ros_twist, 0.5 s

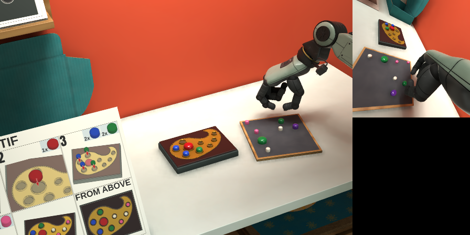R 525 332 52, 0 1 -100, 42 91 1, 8, tips 23 37 129, 24 75 131, 8 53 89, -13 48 80. Camera -843 790 899, 85 -10 -51, -16 -99 -7

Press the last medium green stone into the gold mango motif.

twist: {linear: {x: 0.006, y: -0.014, z: -0.022}, angular: {x: 0.00, y: 0.00, z: 0.00}}
gripper: {position: 0.008}
thumb: {thumb_x: 0.000, thumb_y: 0.000, thumb_z: 0.000}
index: {index_x: 0.000, index_y: 0.000, index_z: 0.000}
middle: {middle_x: 0.000, middle_y: 0.000, middle_z: 0.000}
ring: {ring_x: 0.000, ring_y: 0.000, ring_z: 0.000}
